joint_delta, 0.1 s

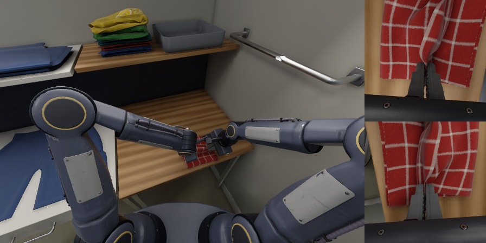R joints -5 15 1 125 -9 27 -101, 404 -142 805, 24 29 -93, 89 32 33, 2. L joints -20 36 30 118 -68 48 24, 383 -30 805, 37 -7 -93, -89 -32 -33, 3. Torso joints 369. Base. Head 0 47. Camera 52 -1 1383, 68 0 -73, 0 -100 0

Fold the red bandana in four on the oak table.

R517494499533500463483499 L469515481515462502560497 B500500500
